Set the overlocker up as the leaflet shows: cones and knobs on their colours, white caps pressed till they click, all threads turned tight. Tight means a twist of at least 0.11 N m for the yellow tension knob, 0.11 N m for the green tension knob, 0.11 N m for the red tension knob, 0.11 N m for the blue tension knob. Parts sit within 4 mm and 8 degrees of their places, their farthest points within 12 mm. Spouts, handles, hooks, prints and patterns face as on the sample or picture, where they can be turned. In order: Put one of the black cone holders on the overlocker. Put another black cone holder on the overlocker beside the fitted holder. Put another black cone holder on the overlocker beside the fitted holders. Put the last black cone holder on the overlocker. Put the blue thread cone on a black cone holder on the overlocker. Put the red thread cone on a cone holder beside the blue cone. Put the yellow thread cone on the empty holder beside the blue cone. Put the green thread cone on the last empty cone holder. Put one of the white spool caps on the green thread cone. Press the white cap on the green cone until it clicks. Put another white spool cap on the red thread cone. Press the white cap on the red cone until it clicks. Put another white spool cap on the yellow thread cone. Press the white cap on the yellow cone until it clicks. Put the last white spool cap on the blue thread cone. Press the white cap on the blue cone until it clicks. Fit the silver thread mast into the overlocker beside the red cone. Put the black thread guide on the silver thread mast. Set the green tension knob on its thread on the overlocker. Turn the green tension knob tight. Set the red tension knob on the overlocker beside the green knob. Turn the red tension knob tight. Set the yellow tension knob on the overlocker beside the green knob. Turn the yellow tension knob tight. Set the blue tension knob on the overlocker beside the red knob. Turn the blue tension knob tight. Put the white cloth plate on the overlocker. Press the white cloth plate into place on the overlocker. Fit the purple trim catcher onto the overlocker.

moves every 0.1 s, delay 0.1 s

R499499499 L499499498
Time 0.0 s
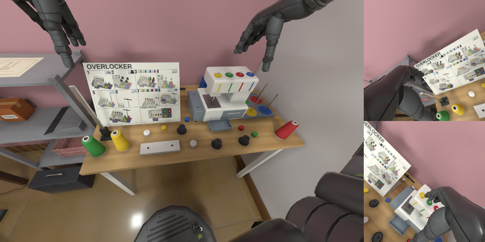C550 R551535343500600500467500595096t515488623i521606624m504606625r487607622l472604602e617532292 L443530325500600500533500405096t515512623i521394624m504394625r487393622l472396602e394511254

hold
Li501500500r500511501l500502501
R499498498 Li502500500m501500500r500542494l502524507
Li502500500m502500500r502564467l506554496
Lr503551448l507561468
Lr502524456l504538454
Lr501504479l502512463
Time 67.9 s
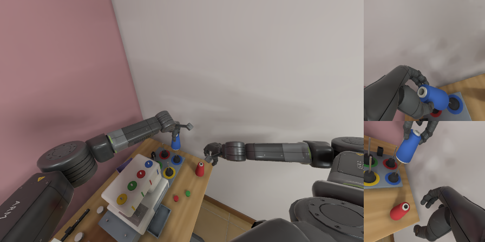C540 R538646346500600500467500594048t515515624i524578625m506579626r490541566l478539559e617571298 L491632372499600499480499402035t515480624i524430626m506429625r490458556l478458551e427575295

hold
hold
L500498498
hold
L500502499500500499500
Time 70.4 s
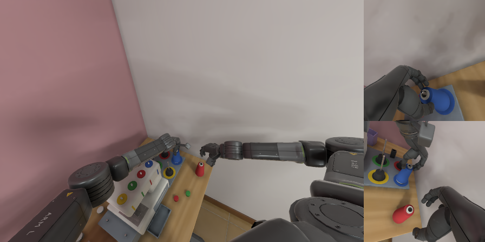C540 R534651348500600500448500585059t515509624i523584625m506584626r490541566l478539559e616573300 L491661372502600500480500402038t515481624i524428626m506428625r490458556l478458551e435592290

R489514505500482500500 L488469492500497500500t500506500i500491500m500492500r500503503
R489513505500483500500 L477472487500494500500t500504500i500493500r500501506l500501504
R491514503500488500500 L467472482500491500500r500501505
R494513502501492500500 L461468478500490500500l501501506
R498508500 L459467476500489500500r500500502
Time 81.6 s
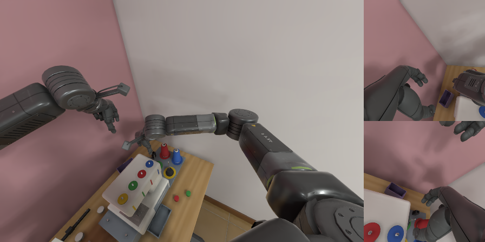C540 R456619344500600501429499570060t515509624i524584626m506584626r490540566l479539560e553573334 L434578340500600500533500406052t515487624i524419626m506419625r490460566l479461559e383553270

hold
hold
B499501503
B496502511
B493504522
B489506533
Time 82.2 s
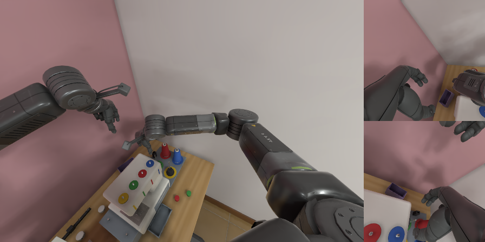C540 R456619344500600500429499570060t515509624i524584626m506584626r490540566l479539560e553573333 L435579340500600499533499406052t515487624i524419626m506419625r490460566l479461559e383553269

B485509543
L499498497 B481511553
B478512561
B476512568
B475513573
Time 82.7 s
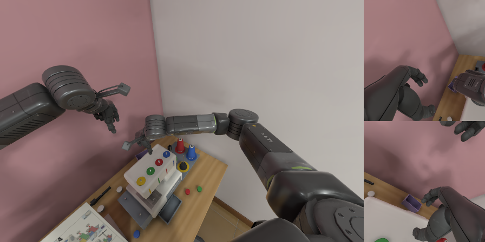C540 R456619344500600501429499570060t515509624i524584626m506584626r490540566l479539560e553573334 L435578340500600500533500406052t515487624i524419626m506419625r490460566l479461559e383553269

B474514576
B473514577
B473514576
B473514575
B475513571
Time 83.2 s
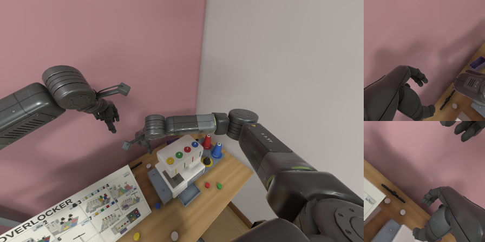C540 R456619344500600501429500570060t515509624i524584626m506584626r490540566l479539560e550573334 L435578340500600500533500406052t515487624i524419626m506419625r490460566l479461559e382553265

B477512566
B479511559
B482510551
B486508541
B490506530
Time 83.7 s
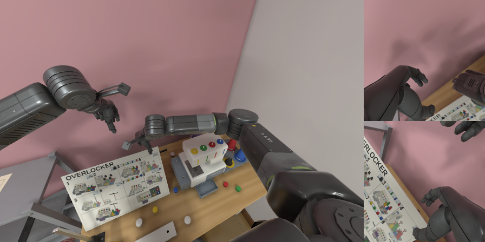C540 R456619344500600501429499570060t515509624i524584626m506584626r490540566l479539560e552573335 L435578341500600500533500406052t515487624i524419626m506419625r490460566l479461559e383553268

B494504519
B497502509
hold
hold
hold
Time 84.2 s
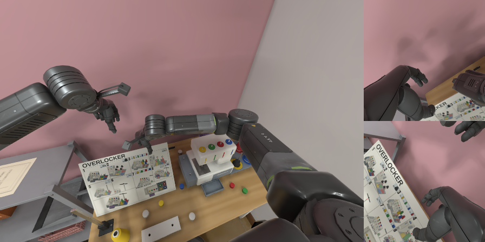C540 R456619344500600501429499570060t515509624i524584626m506584626r490540566l479539560e553573334 L435579341500600500533500406052t515487624i524419626m506419625r490460566l479461559e383553270

hold
hold
hold
hold
hold
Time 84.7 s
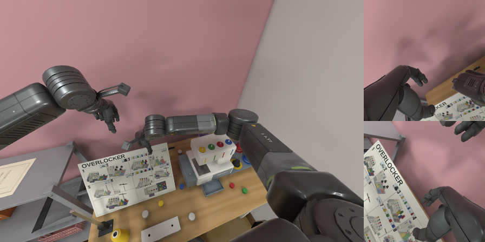C540 R456619344500600501429499570060t515509624i524584626m506584626r490540566l479539560e553573334 L435578340500600500533500406052t515487624i524419626m506419625r490460566l479461559e383553270

R498503491500497500500
R495509481500494500500
R491515469500490500500
R487520461500487500500
R486522457500486500500
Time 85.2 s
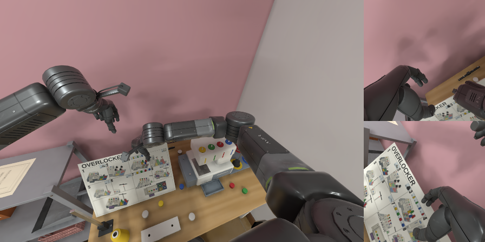C540 R452626332500600501420500560060t515509624i524584626m506584626r490540566l479539560e550577333 L435578340500600500533500406052t515487624i524419626m506419625r490460566l479461559e383553270

R486523456500485500500
R486523456500485500500
R486523455500485500500
R487523457500485500500
R487523456499485500500
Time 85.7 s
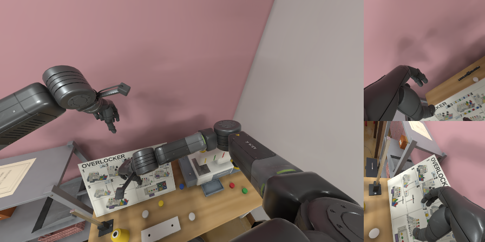C540 R445637311500600501407500538060t515509624i524584626m506584626r490540566l479539560e543584331 L435578341500600500533500406052t515487624i524419626m506419625r490460566l479461559e383553270

R486522457499486501500
R486523457500486501500
R487523456500485500500
R487522457500485500500e477516485
R487522458500486500500
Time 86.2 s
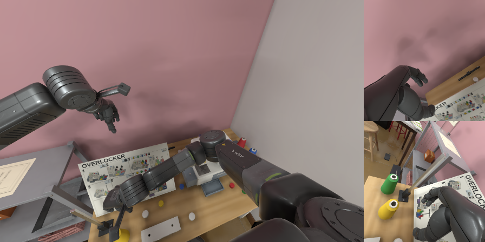C540 R437650288500600500401500511060t515509624i524584626m506584626r490540566l479539560e531592325 L435578341500600500533500406052t515487624i524419626m506419625r490460566l479461559e383553270

R488521461500487500500
R492518473500491501500
R497515486500495501500
R500508495
hold
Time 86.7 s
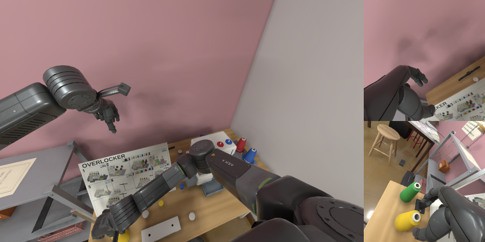C540 R432661273500600501400500493060t515509624i524584626m506584626r490540566l479539560e522598318 L435578341500600500533500406052t515487624i524419626m506419625r490460566l479461559e384553270

hold
R501499499
R501500499t500503500i500498500m500497500
R502507499499500500500t500505500i500496500m500495500
R502514500t500505500m500495500
R502518500t500504500i500496500m500494500
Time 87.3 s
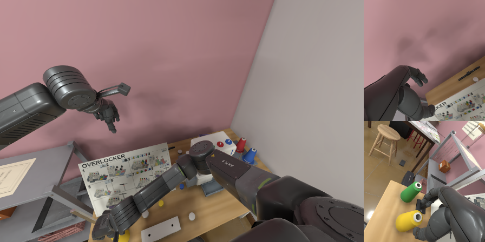C540 R432663273500600500400500493056t515512624i524583626m506582626r490540566l479539560e522599318 L435578341500600500533500406052t515487624i524419626m506419625r490460566l479461559e383553270

R501520500t500504500i500495500m500494500
R501516499t500504500i500495500m500494500
R501510500t500504500i500494500m500494500
R501505499t500504500i500494500m500494500
Rt500504500i500493500m500494500
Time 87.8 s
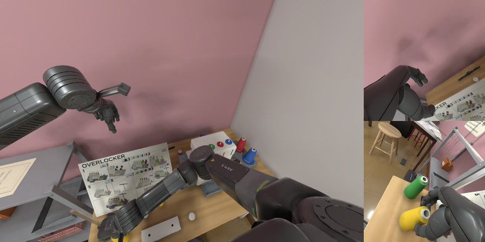C540 R432672273500600500400500493041t515518624i524575626m506573626r490540566l479539560e522603315 L435578341500600500533500406052t515487624i524419626m506419625r490460566l479461559e383553270

Rt500499500i500493500m500499500
Ri500493500m500500499
Rt500504499i500498499m500496498
Rt501512498i499497498m500494498r500500498l500500498
Ri499498499r500500497
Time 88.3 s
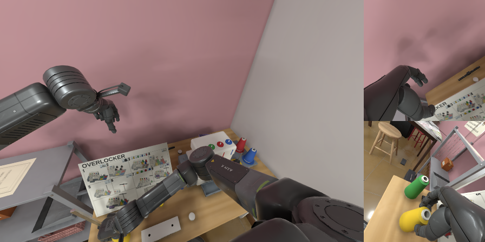C540 R432672273500600499400500493036t515517624i524568626m506569625r490540566l479539560e522603315 L435578341500600500533500406052t515487624i524419626m506419625r490460566l479461559e383553270

R501497500t501509499m500496499l500500497
R501488500t501510499i500496499m500495499r500500497
R502479501t500511499i499495499m500494499r500500497l501501497
R508475507500502500500t500511498m500494498
R514475516500505500500t500512498i499495499m500493498r500500497l501501498
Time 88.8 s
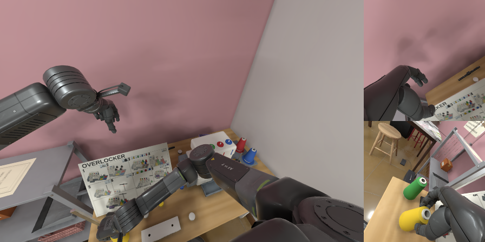C540 R433667274500600499400500494035t515519625i524569625m506569626r490540561l479540555e523600318 L435578341500600500533500406052t515487624i524419626m506419625r490460566l479461559e384553270

R523476525500508500500t500514497i499494498l500500498
R531474533500510500500t501515497i499493498m500492497r500501497l500500498e536489518
R534474537500511500500l500500498
R534474537500511500500
R533474535500511499500r499501498l500501499
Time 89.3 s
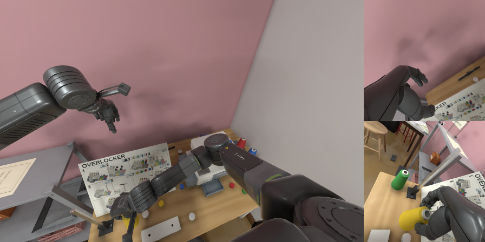C540 R447653290499600499401500511034t515519624i523569625m506569625r491541558l479540552e542593327 L435578341500600500533500406052t515487624i524419626m506419625r490460566l479461559e383553270

R533474535500511499500
R533474535500511500500
R534473534500512500500
R535472533500512499500
R536472531500511499500
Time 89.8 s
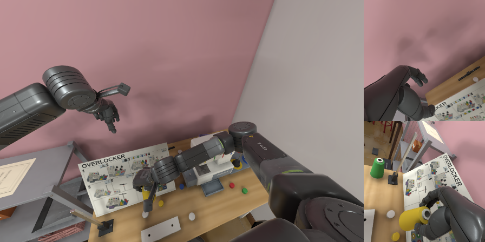C540 R465639309500600499405500532034t516519624i523569625m506569625r490542556l478541552e564582331 L434578341500600500533500406052t515487624i524419626m506419625r490460566l479461559e383553270

R537472530500511500500
R538471530500512500500
R538471529500512499500
R538470528500511499500
R538470528500511500500t500515497i500494499r500501499l500501499
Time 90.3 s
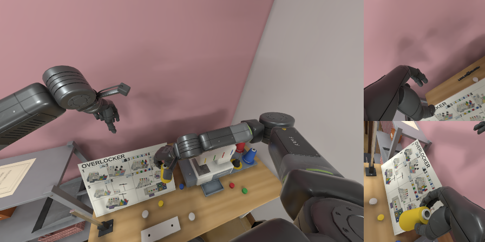C540 R485624326500600499415500552034t516519624i523569625m506569625r490542556l478541552e586569327 L434578341500600500533500406052t515487624i524419626m506419625r490460566l479461559e383553270

R538470528500512500500
R539471526500512499500
R539471524500511499500
R540470523501511500500
R542471521501512500500
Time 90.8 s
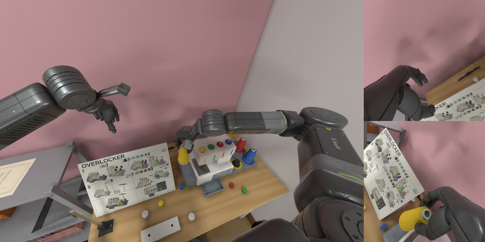C540 R504610339500600499426500568034t515520624i524568625m506569625r490543555l478542551e601561318 L434578341500600500533500406052t515487624i524419626m506419625r490460566l479461559e383553270

R545475519500512499500
R547479519500512499500
R549486518500513500500
R552493517500514500500
R552497515500513499500
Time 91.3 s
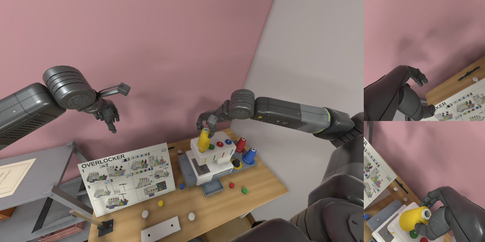C540 R532598352499600500446500584034t515520624i524568625m506569625r490543555l478542551e619556298 L434578341500600500533500406052t515487624i524419626m506419625r490460566l479461559e383553270

R552498513500513499500
R552499512500513499500
R553499511500513500500
R551503510500513500500
R551509509501512499500
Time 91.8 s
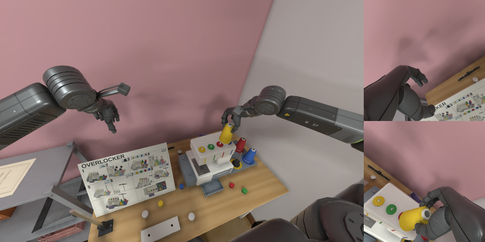C540 R558598359500600499466501594034t515520624i524568625m506569625r490543555l478542551e626555285 L434578341500600500533500406052t515487624i524419626m506419625r490460566l479461559e382553270

R548519508500511499500e508500478
R544528507500511500500e506501482
R541534505500510500500e505501486
R538536504501509499500
R526541503501506499500
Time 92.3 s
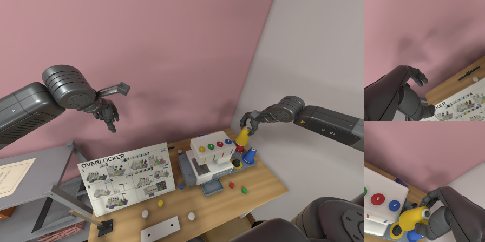C540 R584610363499600499487501599034t515520624i524568625m506569625r490543555l478542551e630555273 L434578341500600500533500406052t515487624i524419626m506419625r490460566l479461559e382553270

R514546501500504499500
R505538500
R500526499
R499513499
hold
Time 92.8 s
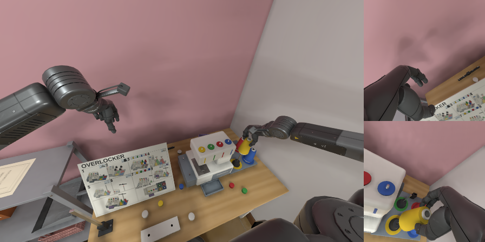C540 R592632364500600499493501600034t515520624i524568625m506569625r490543555l478542551e629555276 L434578341500600500533500406052t515487624i524419626m506419625r490460566l479461559e382553270

hold
hold
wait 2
R498498499
hold
hold
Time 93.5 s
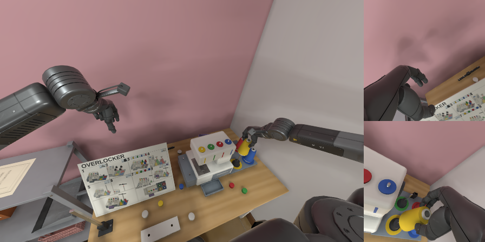C540 R592633364500600499493501600034t515520624i524568625m506569625r490543555l478542551e629555276 L434578341500600500533500406052t515487624i524419626m506419625r490460566l479461559e382553270

hold
R498500500
R498504501501500499500
R498508500
R499513499500500499500t501515497m500491497
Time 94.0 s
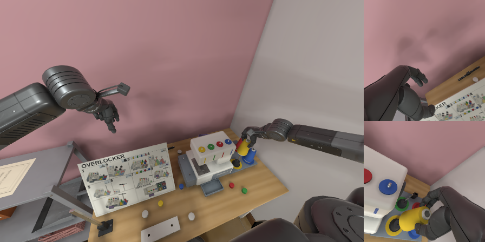C540 R591634365501600500493500600034t515520624i524568625m506569625r490543555l478542551e629555277 L434578341500600500533500406052t515487624i524419626m506419625r490460566l479461559e382553270

R500524499
R499535499
R499542499
R499544499
R499539499
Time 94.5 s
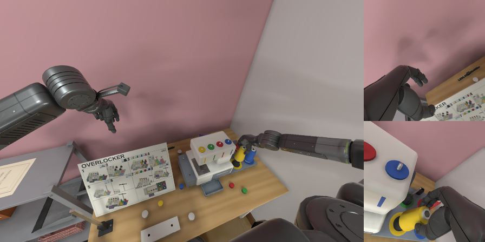C540 R591655365502600500493500600034t515520624i524568625m506569625r490543555l478542551e625560287 L434578341500600500533500406052t515487624i524419626m506419625r490460566l479461559e382553270

R499531499
R500520499
R500511498
R499504498
R499500499
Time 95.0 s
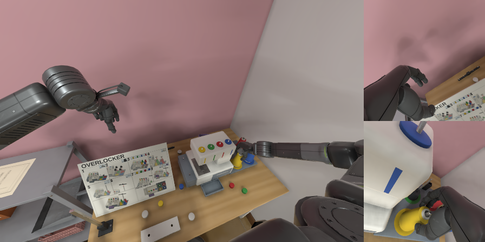C540 R591666365501600500493500600034t515520624i524568625m506569625r490543555l478542551e623563291 L434578341500600500533500406052t515487624i524419626m506419625r490460566l479461559e382553270

hold
hold
Rt501511498i499496499m500493498 L499491497500501500500t500503500i500498500m500497500
R500498499t500504500i500498500m500498500 L498484493500503500500t500504500i500496500m500496500
R500490499t500499500i500501500m500501500 L494492483500507500500
R500481499t500499500i500501500m500501500 L491507472500512500500
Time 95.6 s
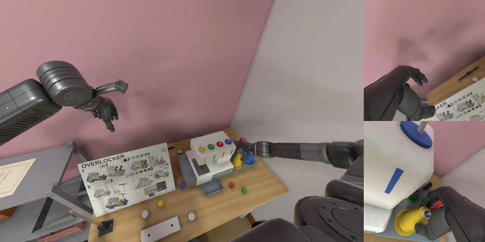C540 R591665365502600500493500600036t515518625i524569626m507570626r490543555l478542551e623563291 L434574339500600500530500405058t515489624i524417626m506417625r490460566l479461559e380552267

R498472499t500499500i500502500m500502500 L488518465500516500500
R497467499t500498500i500503500m500503500 L486524461500518500500
R492460499t500494500i500510500m500509500r500499502l500499501 L486527460500518499500
R487455499500501500500m500509500r500498506l501498505 L487526461500518499500
R482453499500502500500t500497500i499507500r500499505l500498504 L488526462500518500500
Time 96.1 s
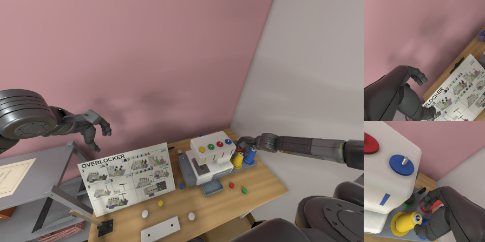C540 R590651365502600500493500600043t515516625i524573626m507574626r490542556l478542551e626559285 L428585322500600500503500400060t515490624i524416626m506416625r490460566l479461559e370560249

R478453500500502500500r500499507l501498506 L488526462500518500500
R471456500500502500500 L487526462500518500500
R465460500500503501500r500499504l501499504 L487526462499518500500
R459464500499503501500r500500502 L487526462499518500500
R457468501499503500500 L487526463500518499500
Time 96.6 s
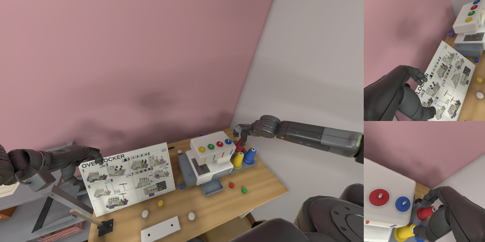C540 R574625365501600500498500600052t515513625i523580626m507580626r490540565l479539559e626557286 L421601300499600500466500406060t515490624i524416626m506416625r490460566l479461559e363562214

R455469501500504500500r500500501e487501530 L487527462500518499500
R456470501500504500500e484498533 L487526463500518500500
R456469502500504500500e481496535 L487527463500519500500
R456471501500503500500 L487528463499519500500
R457471501500503500500 L487528463500518500500
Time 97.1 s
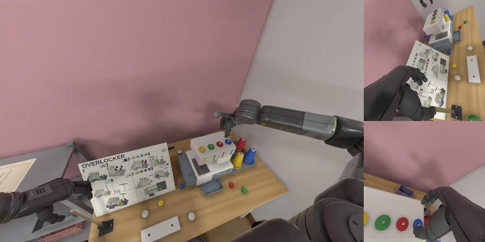C540 R553610366501600500505500600052t515513625i523580626m507580626r490540566l479539559e619557299 L415614281500600500439500421060t515490624i524415626m506416625r490460566l479461559e367556193

R456470501500504500500 L488531463500518500500
R456470501499504501500 L489535468500516501500
R456470501500503501500 L491538475500513501500
R456469501500503500500 L495544486500508500500
R456470501500504500500e458483528 L499549496
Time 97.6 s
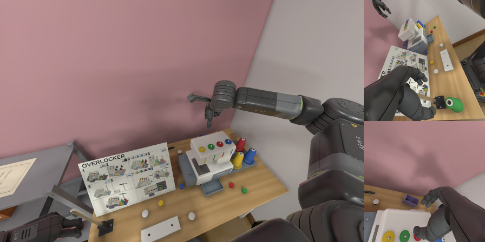C540 R529594366500600500511500599052t515513625i523580626m507580626r490540566l479539559e602553318 L409632263500600500419500442060t515490624i524415626m506416625r490460566l479461559e370550185

R457471501500504500500e457481524 L500551500
R460472501500503500500e459481519 L500548500
R469477501500502501500 L500537500
R480485500500502501500 L501525499
R491492499 L502511499
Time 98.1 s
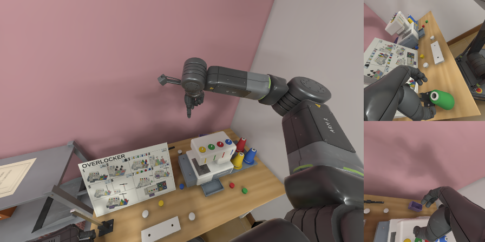C540 R507578366500600500518500598052t515513625i523580626m507580626r490540566l479539559e580543330 L409659262500600500417500444060t515490624i524415626m506416625r490460566l479461559e367562195

R499497499500500500500 L502502500
hold
hold
hold
hold
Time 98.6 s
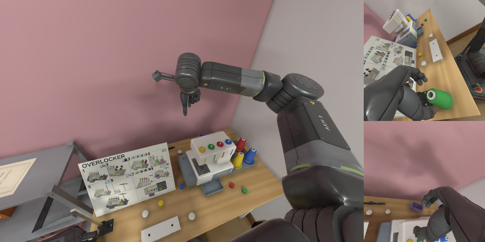C540 R505577366500600500518500598052t515513625i523580626m507580626r490540566l479539559e578542331 L409661262500600500417500444060t515490624i524415626m506416625r490460566l479461559e367563196

R502500500
R503501500 L501499501
hold
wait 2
R501499500 L501507500500501500500t500495500i500504500m500504500
L502515500t500494500m500505500
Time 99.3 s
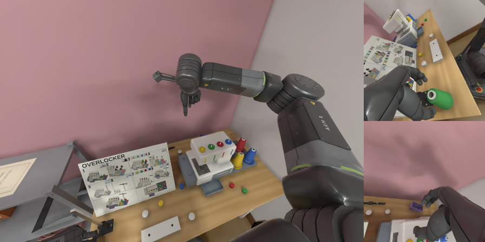C540 R505578366500600500518500598052t515513625i523580626m507580626r490540566l479539559e579543331 L409661262500600500417500444060t515490624i524415626m506416625r490460566l479461559e367563196

L502519500i500504500m500505500
L501519500t500496500i500505500m500505500
L501516499t500496500i500505500m500505500
L500511500i500506500m500505500
L501505499t500496500i500506500m500505500
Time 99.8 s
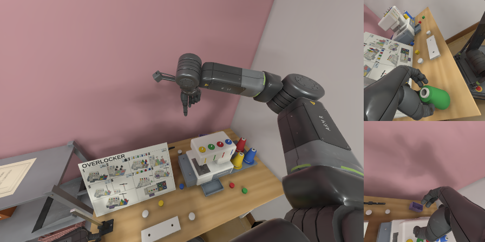C540 R505577366500600500518500598052t515513625i523580626m507580626r490540566l479539559e579542331 L409671262500600500417500445044t515483624i524423626m506424625r490460566l479461559e366569201

Lt500496500i500506500m500505500
L501499500t500496500i500507500m500505500
Lt500501500i500502500m500505500
Lt500497499i499503499m500501499
Lt500490499i499505499m500502499r500499498l500500498
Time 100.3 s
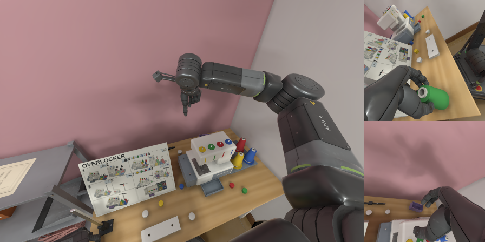C540 R505577366500600500518500598052t515513625i523580626m507580626r490540566l479539559e578542331 L409672262500600500417500445037t515481625i524429626m506430626r490460566l479461559e366569201

Lt501484497i499507498m500504498r500500497
L501497500t501484497m500505498l501500497
L501489500t501484497i499509498m500507498r500500497
L501477500r500500497l501499497
L501462500
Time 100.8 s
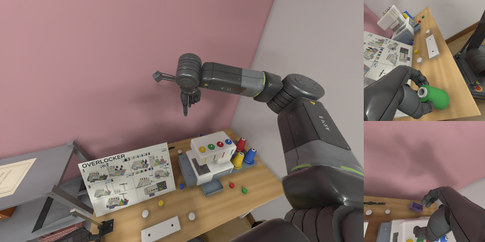C540 R505577366500600500518500598052t515513625i523580626m507580626r490540566l479539559e579542331 L409670262500600500417500445034t515479624i524429626m506429625r490460563l479461556e367569200

L501451500r500500497l500500498
L501446500t502485497l500500498
L501445500
L502444501r500499498l500499498e508481478
L503445502e509487479
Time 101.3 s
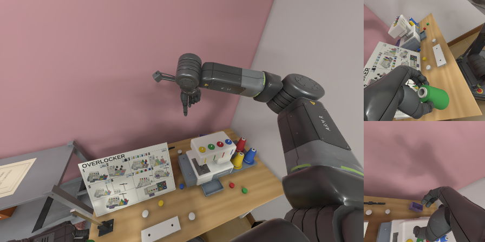C540 R505577366500600500518500598052t515513625i523580626m507580626r490540566l479539559e579542331 L409645262500600501417500445034t515479624i524430626m506430625r490460559l479460553e368555190

L504445505
L504445507499501500500r500499499l500499499
L506447510
L507446513
L509448516500501500500r500499499
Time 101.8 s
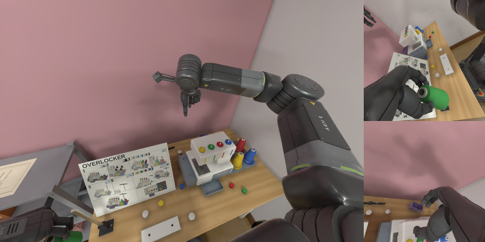C540 R505578366500600500518500598052t515513625i523580626m507580626r490540566l479539559e579543331 L411616265500600500416500445034t515479624i524430626m506430625r490459557l478459551e372551182

L511450519500502500500
L514455527500502499500
L518462534500502499500
L522474541500503500500
L524485546500504500500
